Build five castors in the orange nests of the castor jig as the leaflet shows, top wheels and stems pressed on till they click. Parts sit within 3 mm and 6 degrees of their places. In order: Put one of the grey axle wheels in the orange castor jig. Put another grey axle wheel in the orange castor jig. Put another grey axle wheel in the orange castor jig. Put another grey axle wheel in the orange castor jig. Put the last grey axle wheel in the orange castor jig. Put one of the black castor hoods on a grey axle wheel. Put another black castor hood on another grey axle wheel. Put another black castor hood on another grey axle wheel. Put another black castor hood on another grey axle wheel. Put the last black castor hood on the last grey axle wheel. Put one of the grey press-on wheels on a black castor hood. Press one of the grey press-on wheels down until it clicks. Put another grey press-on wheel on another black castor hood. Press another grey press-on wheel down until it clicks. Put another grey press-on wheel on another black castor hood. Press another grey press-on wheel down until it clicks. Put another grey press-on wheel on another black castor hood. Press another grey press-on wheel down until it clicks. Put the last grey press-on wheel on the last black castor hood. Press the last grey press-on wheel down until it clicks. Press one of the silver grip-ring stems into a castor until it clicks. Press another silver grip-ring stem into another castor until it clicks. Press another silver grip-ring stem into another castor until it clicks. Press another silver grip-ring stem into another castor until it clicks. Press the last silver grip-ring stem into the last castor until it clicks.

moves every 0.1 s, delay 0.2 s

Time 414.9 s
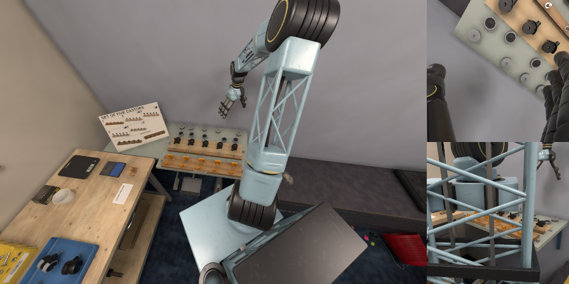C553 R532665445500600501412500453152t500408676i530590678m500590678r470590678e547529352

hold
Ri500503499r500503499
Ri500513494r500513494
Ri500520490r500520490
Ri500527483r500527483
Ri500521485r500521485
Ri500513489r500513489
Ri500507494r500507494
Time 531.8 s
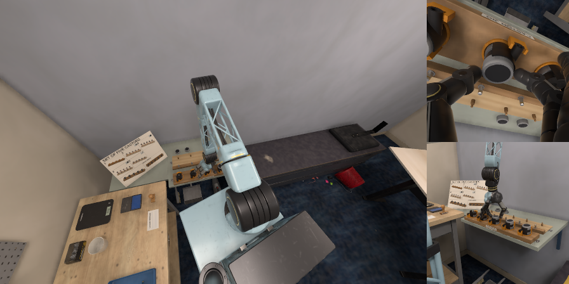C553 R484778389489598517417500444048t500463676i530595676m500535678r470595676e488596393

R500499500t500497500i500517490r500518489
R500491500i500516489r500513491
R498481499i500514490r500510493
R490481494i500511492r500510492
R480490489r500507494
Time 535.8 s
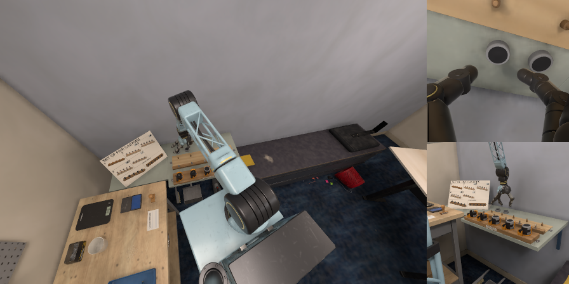C553 R432778449491598518410500457059t500457676i530622659m500540678r470622659e463611384

R499527502
R499533502
R499528502t500502500i500502498m500499500r500502498
R500521500t500505500m500496500
R501515500
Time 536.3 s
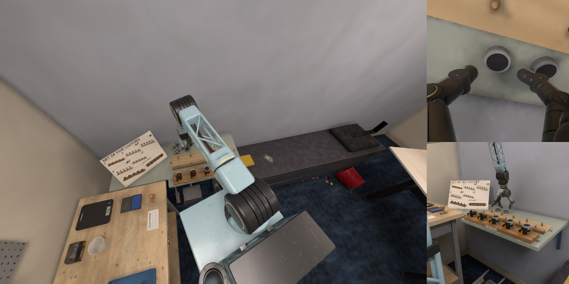C553 R431785449491598518410500456059t500457676i530622659m500540678r470622659e463619385

R500507500t500505500i500503497m500496500
R500502500t500505500m500496500
Rt500505500m500496500
Rt500505500m500496500
Rt500502499
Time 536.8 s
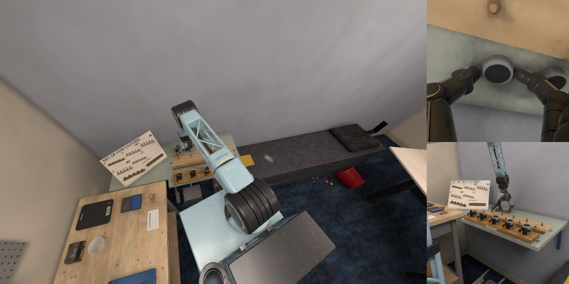C553 R431793450491598518410500456049t500463676i530621660m500535678r470621660e463625386

R500493500t500505498i500501499m500491498r500501499
R500479500t500509497i500497502m500486496r500496503
R501464499i500493505m500485496r500493506
R502454494t500510498i500493505m500485496r500493506
R506455484500499500500i500496503r500495504
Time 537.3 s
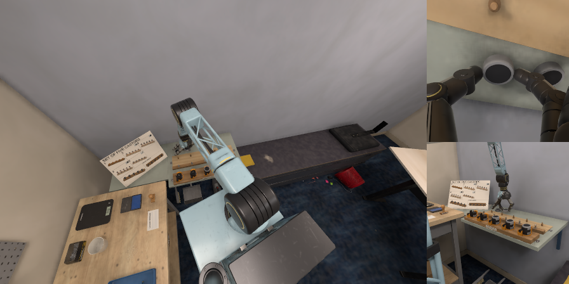C553 R431788450491598519410500456044t500465675i530616664m500533678r470617664e463622385

R510463470500498500500r500495503
R515478458500497500500i500501499r500497502
R517490452499496500500r500497502
R518498450499496499500r500495503
R518500450499497499500i500503498r500497502
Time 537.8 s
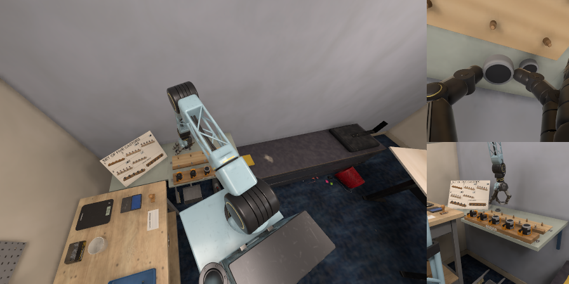C553 R436770437490598519411500454044t500466676i530606671m500533678r470609669e465599383

R518500449499497500500
R518500449500496500500r500498501
R519500449500496500500r500499500e502490498
R518500449499497500500
R516500455499497500500i500503498r500498501
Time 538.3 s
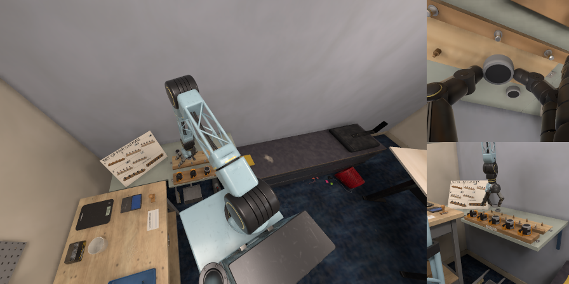C553 R444770414489598518414500449044t500466676i530605672m500533678r470605672e466590380

R514501463r500495502
R509500475500498499500
R504500488r500496502
Rr500495502
R500500501499500500500
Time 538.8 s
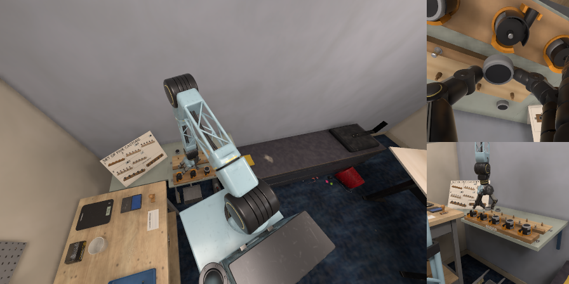C553 R452771392488598518417500444044t500466676i530605672m500533678r470599674e465588379

hold
hold
R503502487
R506503476499500500500
R507507472499500499500
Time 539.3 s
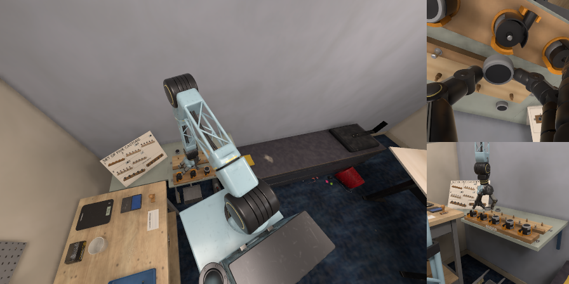C553 R452771392488598517417500444044t500466676i530605672m500533678r470595676e465588379

R506509478
R503511487e497512502
R501510495t500507499i500502499m500489498e502511505
R501510500t500502499i500501500m500496499e502511505
R501510500t500499500m500501500e499510503
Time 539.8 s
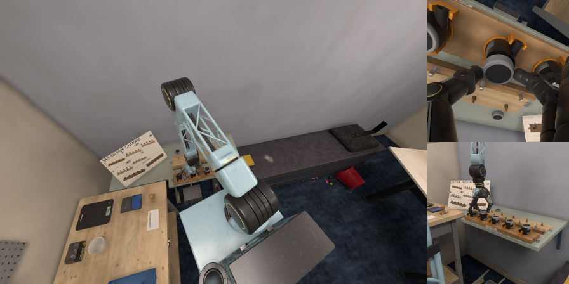C553 R455775382489598517417500444044t500466676i530605672m500533678r470595676e463591378

R500507500e499507502
Rt500499500e500503501
Rt500499500m500501500
Rt500497500i500502499m500503500r500502499
Rt500494500i500508495m500506500r500511494
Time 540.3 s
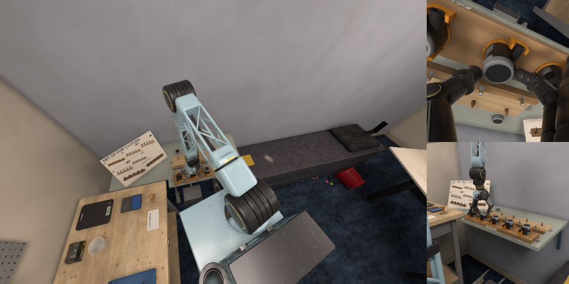C553 R455778382489598516417500444048t500464676i530605672m500535678r470595676e462595380

Ri500512491r500517491
R500499500m500502500r500517490
R500490499i500507495r500515490
R498481498i500513489r500513490
R489481494i500511490r500510492
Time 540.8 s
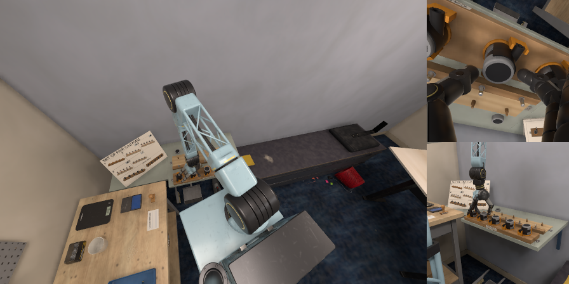C553 R455778382489598516417500444058t500458676i530612668m500540678r470612667e462595380

R479490489
R474499487i500506494
R477503489
R486507493r500501499
R495509497
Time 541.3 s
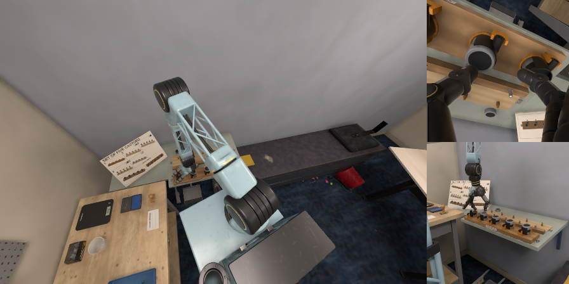C553 R447772377489598516417500444059t500458676i530619662m500540678r470624658e457589373

R499511499
R500511500
R499511499
hold
hold
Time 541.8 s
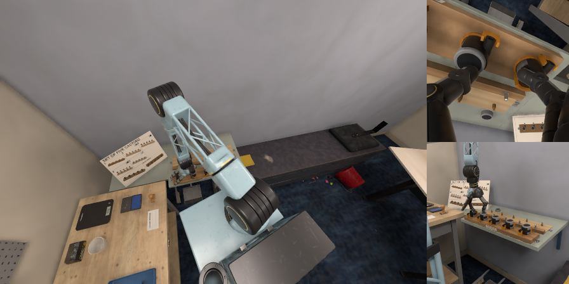C553 R444775376490598517417501444058t500458675i530619662m500540678r470625657e451592370

Rt500500502
hold
R500501500
R500487500
R497477508498498503500t500499501
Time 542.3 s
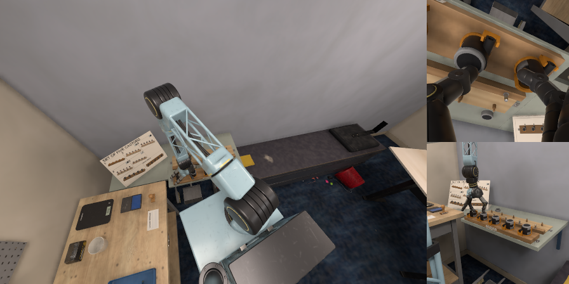C553 R444775376492598518417503444059t500458675i530619662m500540678r470625657e448592368

R490475523499495502500
R482485538499493501500t500500499
R475497549499491501500
R473504552500490501500
R474506553500489501500
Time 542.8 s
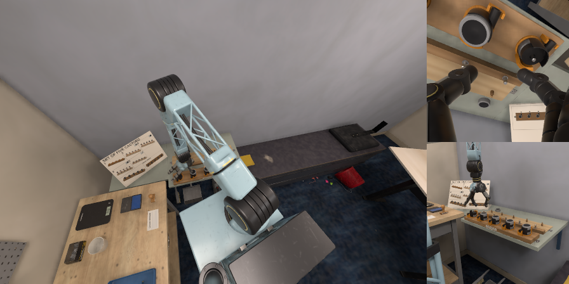C553 R438767387488598516421501438060t500457676i530619662m500540678r470625657e454584369

R473505552500489501500
R473506553501489501500
R473506552501489501500
R473506552501489501500
R473507552500490501500e510530516
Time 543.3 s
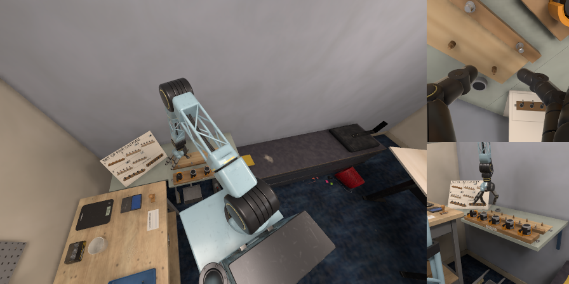C553 R425770413485598513435500424059t500457676i530619662m500540678r470625657e460591377

R474512551500492501500e507537515
R476515546501494501500e505539513
R481517537
R487514524
R493508511
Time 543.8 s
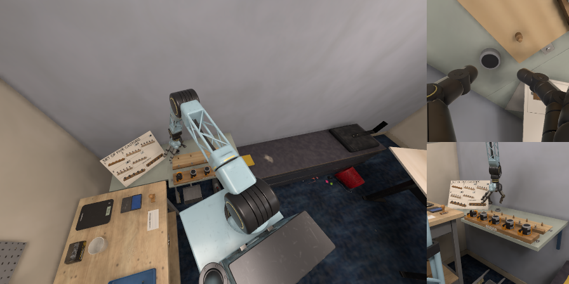C553 R412775438483598511447500415059t500457676i530619662m500540678r470625657e465608385

hold
R500500500
hold
R501502500
R500512501
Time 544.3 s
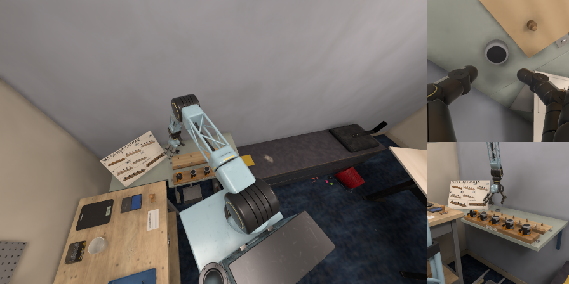C553 R409778443482598511447500415059t500457676i530619662m500540678r470625657e465616386

R499524503
R499531503
R499530502t500501500m500499500
R500522500t500505500m500496500
R500515499
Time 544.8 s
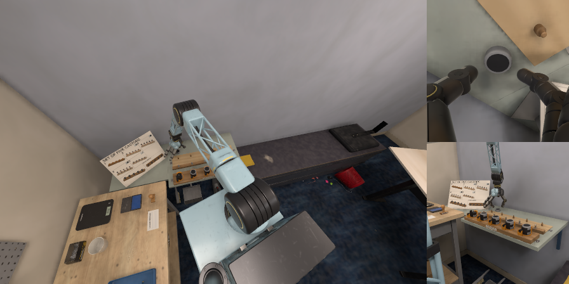C553 R409788443483598511447500415059t500457676i530619662m500540678r470625657e465624386

R500507500t500505500m500496500
Rt500505500m500496500
Rt500505500m500496500
Rt500505500m500496500
R500500500t500501500m500498500
R500494500t500504499i500504497m500492498r500496503
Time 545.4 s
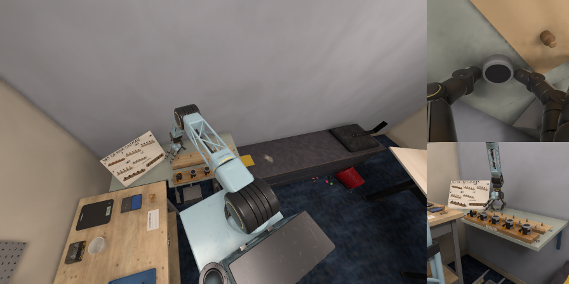C553 R408793444482598511447500415047t500464676i530619662m500535678r470625657e465631387

R500481500t500508498i500499500m500486497r500493506
R501466499t500509497i500495504m500485496r500492506
R502455495500501500500t500510497i500492506m500485496r500492506
R504455486499503500500t500510498i500492506r500492506
R506462472499506500500i500492505m500485496r500492505
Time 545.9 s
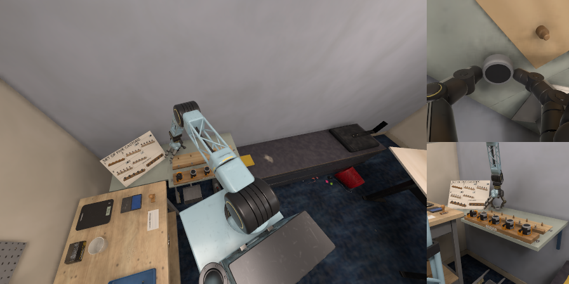C553 R409787443482598512447500415044t500465676i530618663m500533678r470619662e465624387

R509475459499508499500i500492505r500492505
R510488451500509499500i500492505r500492505
R511496448500510499500i500492504r500493504
R512500447499511499500r500493504
R513500448499511500500i500496502r500493504
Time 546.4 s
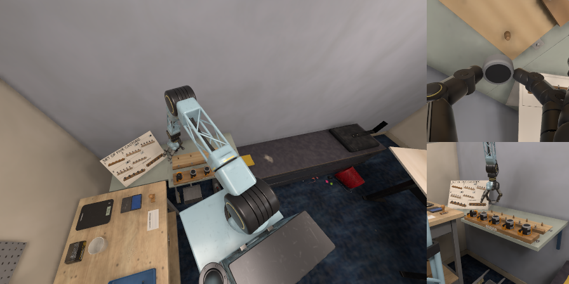C553 R412770429483598514438500422044t500465676i530605671m500533678r470606670e461601380

R512500448500510500500i500495502r500494503
R513500448500510499500i500495502r500494503
R511500448500510499500
R511500452499510499500e481492478
R510500461499508499500
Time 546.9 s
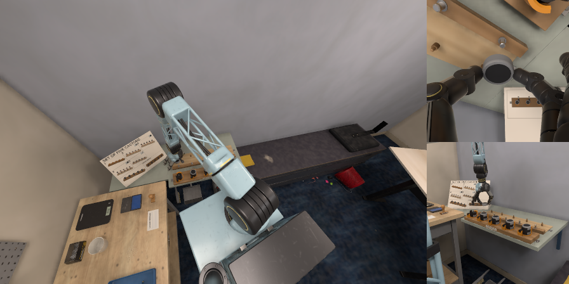C553 R418770402486598516424500435044t500466676i530596676m500533678r470596675e449592368

R507500475500505499500
R503500487500502500500
hold
hold
hold
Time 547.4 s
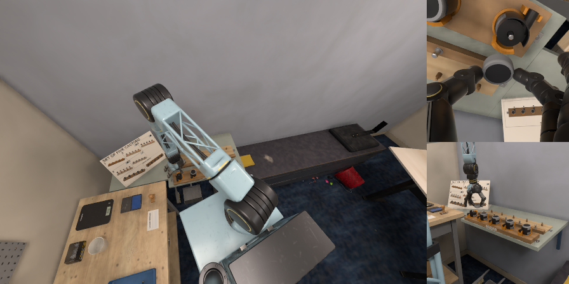C553 R423771385488598518417500444044t500466676i530595676m500533678r470594676e443589360

R503501488499500499500
R505503476
R506507471499500500500
R505509476
R504510487499500500500
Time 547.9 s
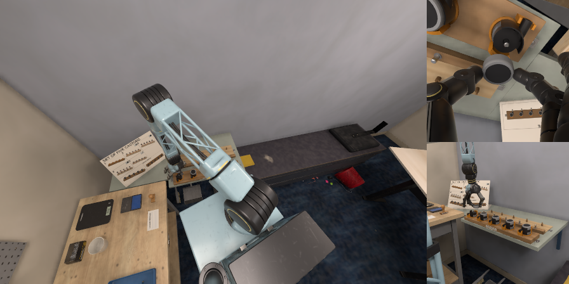C553 R424771380489598517417500444044t500466676i530595676m500533678r470594676e442589359

R502510495t500507498m500488497
R500511499t500502499m500496499
R500511500t500499500m500501500
R500507500
Rm500501500
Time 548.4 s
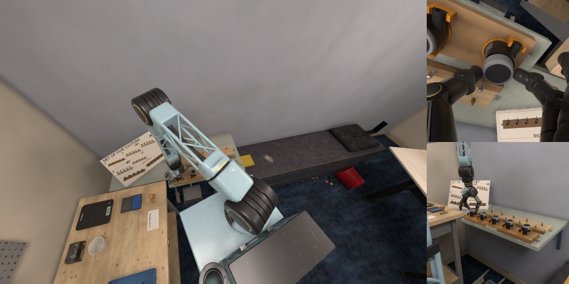C553 R425776374489598516417499444045t500465676i530595676m500533678r470594676e439593359

Rt500499500m500501500
Rt500497500m500503500
Rt500493500i500510495m500506500r500510495
Ri500519489m500504500r500519489
Rt500496500i500520488r500520488
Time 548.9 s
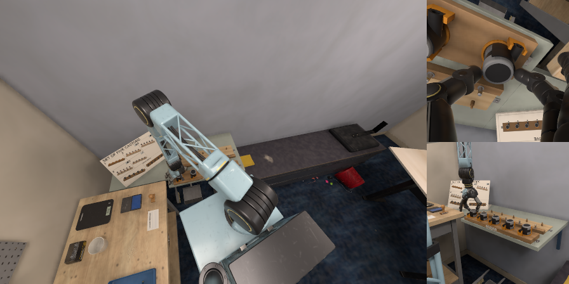C553 R425778374489598516417499444049t500463676i530595676m500536678r470594676e439595359

R500493500t500499500i500518488r500518488
R499482500r500513491
R492480496i500507494r500508494
R482487490i500504497r500504497
R475497487
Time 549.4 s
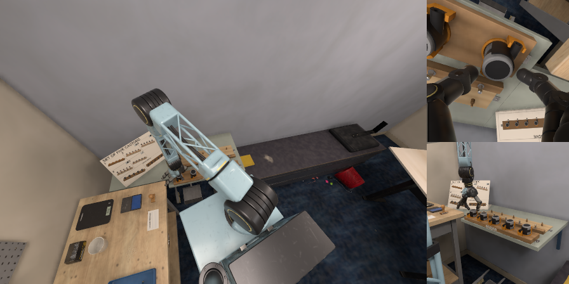C553 R425775374488598516417499444058t500458676i530621661m500539678r470620661e440592358

R475501488
R484505491r500501499
R493508496
R499511499r500502498
R500512500e500512506
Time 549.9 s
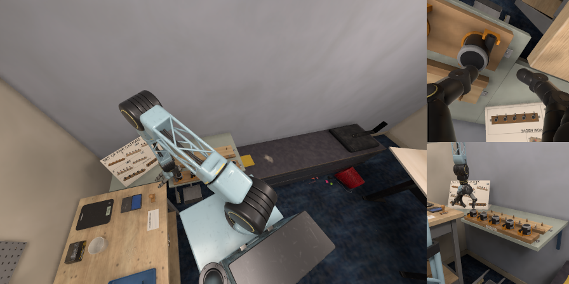C553 R415773369489598516417499444058t500458676i530624657m500539678r470623658e433590349

R500510499
Rt500499501
hold
hold
R500494500
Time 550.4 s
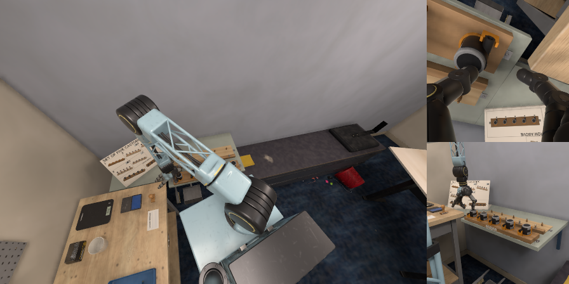C553 R414775369490598517417501444058t500458675i530624657m500539678r470623659e430593347

R500481501497501502500t500501501m500499500r500502498
R501475508493504501500t500505500m500495500
R503478514488507499500t500508500m500492500
R503488520485508497500t500510500m500489500
R502497522483509497500t500512500m500489500
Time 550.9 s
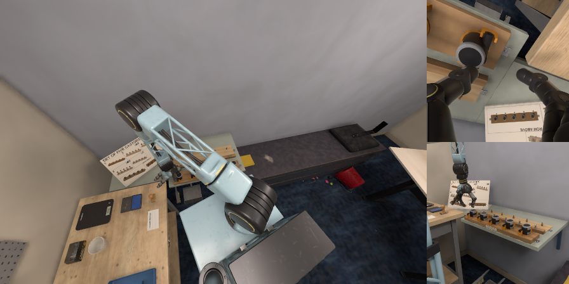C553 R415770369490598515416500445058t500458676i530624657m500539678r470622659e434587349

R502502521483510496500t500512500m500490500
R502503521483510496500t500502499m500497499r500502498
R502503521483509496500t500505499i500497503m500492498r500499500e517522527
R502505521483509497500t500502500i500500499m500498500r500503497e517526527
R502506522483510497500t500501500i500501499m500500501r500504496
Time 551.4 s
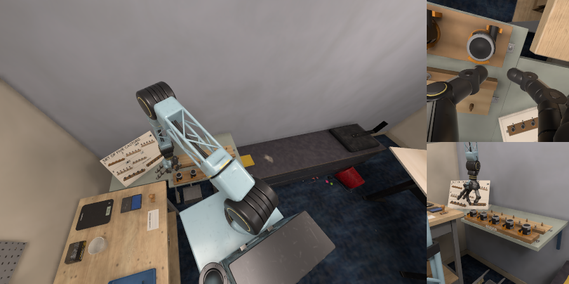C553 R416767378496599491409492460028t500473676i530624657m500524678r470622659e446589363

R503507522483510496500t500504499i500498501m500495499r500504497
R503507522483510496500t500502501i500501499m500500501r500505495
R503508521483510496500t500502500i500501500m500498500r500504496
R503510521483510497500t500505499i500496503m500493498r500499501
R503511521483509497500t500500501i500501499m500501500r500502499
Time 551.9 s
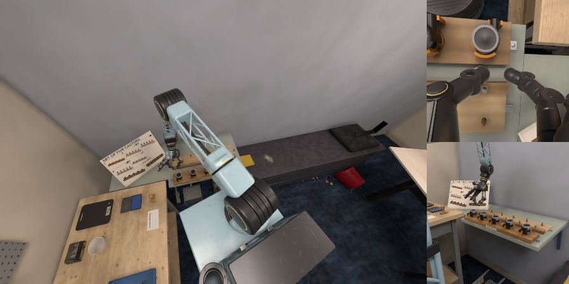C553 R417770389499592460403490480020t500476675i530622659m500519677r470622660e453604376

R503513522484509497500t500499501
R503513521484509496500m500505502
R503512517487508497500r500502498
R502509512490506498500
R501505506494504499500
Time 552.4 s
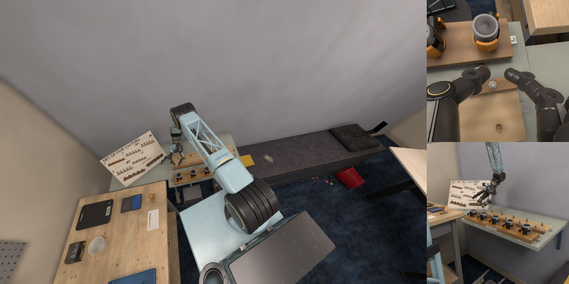C553 R418774398496579438400493496020t500477676i530624657m500520677r470623659e462630385

hold
R500500500
hold
hold
R499511500
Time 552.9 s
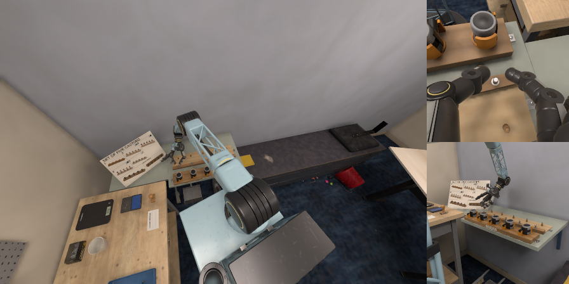C553 R419777403494570429400496505021t500476676i530624657m500521678r470623659e466642387

R499521501
R500526500
R500521501t500502500m500498500r500502498
R500516500t500506500m500495500
R500511500m500494500
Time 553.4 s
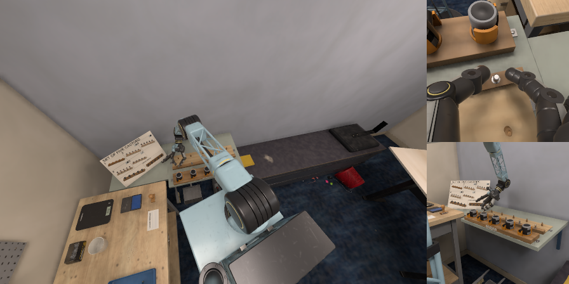C553 R419783403494570429400496505021t500476676i530624657m500521678r470623659e466650386

R500506499t500506500m500494500
R500502500t500506500m500494500
Rt500506500m500494500
Rt500503499m500495498
Rt500509496i500496504m500485493r500499500
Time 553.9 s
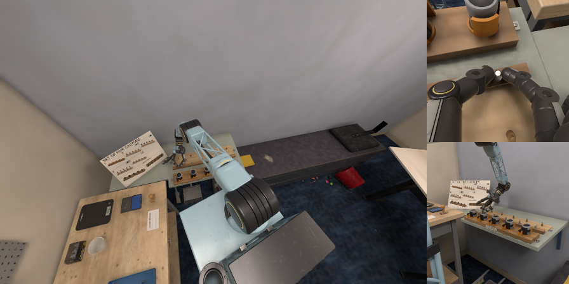C553 R419788403494570429400496505008t500483676i530624657m500515679r470622660e467656385

R500495500t500515492i500493506m500476487r500496503
R500486500t500517492i500493506m500474487r500493506
R500477500503500501500t500517492i500492506m500474487r500494504e493463504
R500473499507500502500i500492506r500495503
R500471499510500502500i500492506r500496503
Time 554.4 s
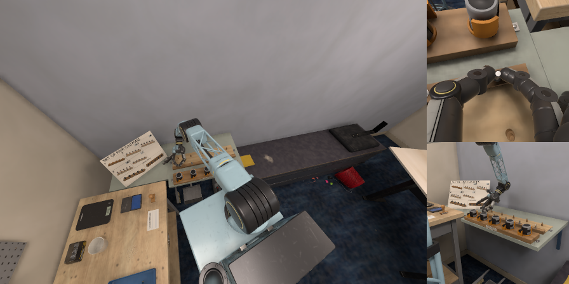C553 R419787403494570429400496505005t500485676i530620661m500513678r470616665e467653385

R501473495512500502500i500492505r500492505
R501475493514499503500i500492505r500493504
R502479487515499504500i500492505r500497502
R503484482517500504500i500492505r500497501
R504491476519500504500
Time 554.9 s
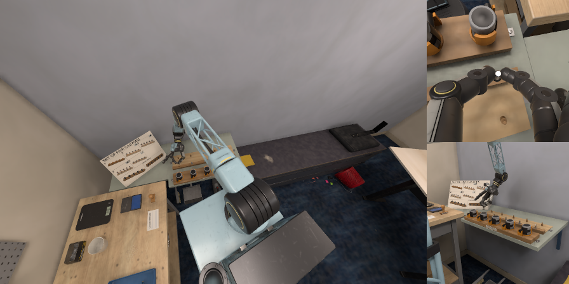C553 R419774402491580441400491504004t500485676i530608670m500513678r470606671e463623386

R504494473520500504500
R504497470519499505500i500499500r500496502
R504498471519500505500r500495502
R505499472519500504500
R505499472519500504500i500497501r500496502
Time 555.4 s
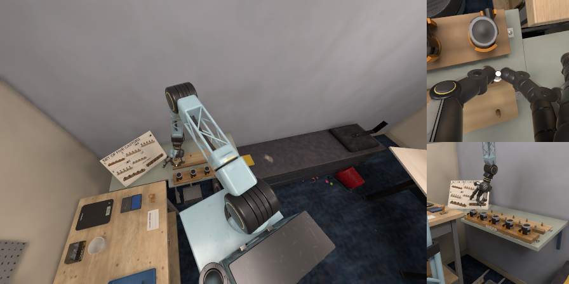C553 R420769390483594471402482499004t500485676i530599675m500513678r470601674e464597382

R504499472519499504500
R504499473519500504500
R503499473519500505500e506509507
R503500472519500505500e499516505
R503500471519500505500
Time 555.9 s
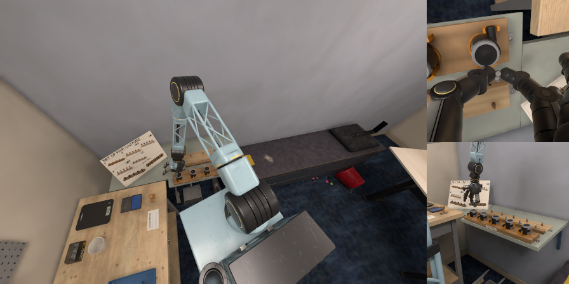C553 R422768377476597503403476492004t500485676i530596676m500513678r470595676e471590383

R503501471520500505500
R503501471520500505500
R503503471520500505500e465540488
R504505471520500505500
R505511471520500505500
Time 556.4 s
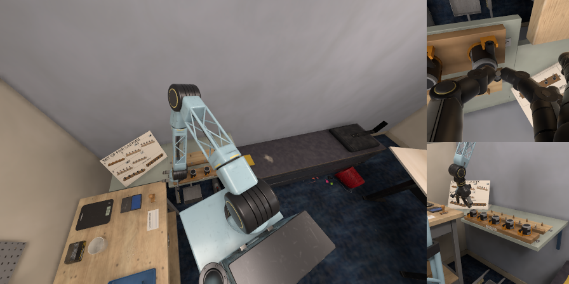C553 R424768363468589534405472484004t500485676i530596676m500513678r470595677e464601383

R505514473519500505500
R504517477516500504500
R504516484512500503500
R502510492507500501500
R501504498
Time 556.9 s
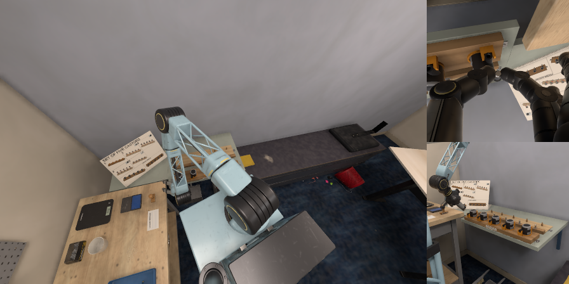C553 R427771351462573557408471475004t500485676i530596676m500513678r470595677e446626372

hold
hold
R501514502e502514501
R501526504501499500500t500519491i500499500m500470485e502524501
R502530507t500520491m500469484
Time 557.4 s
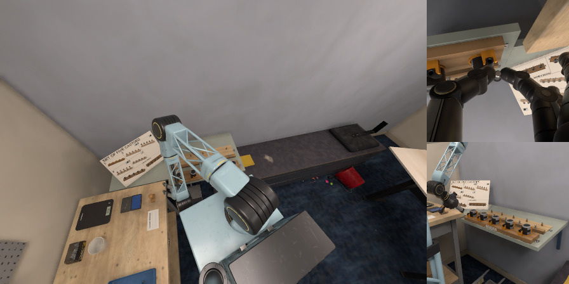C553 R427774348461567563408472473004t500485676i530596676m500513678r470595677e441632369

R500523509500498501500
R499513510t500520490
R499505510
R498501510
R498500509
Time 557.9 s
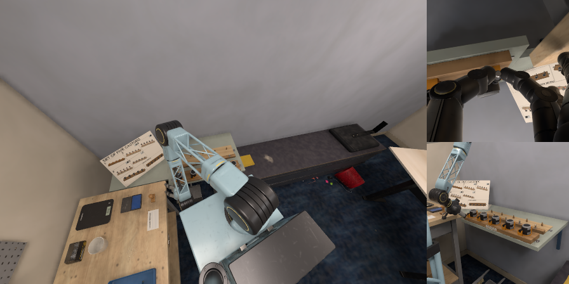C553 R427785351459566563409472471004t500485676i530595676m500513678r470595677e443642369

R498500509
R498499511
R497499512
R497500511e505496505
R498500509
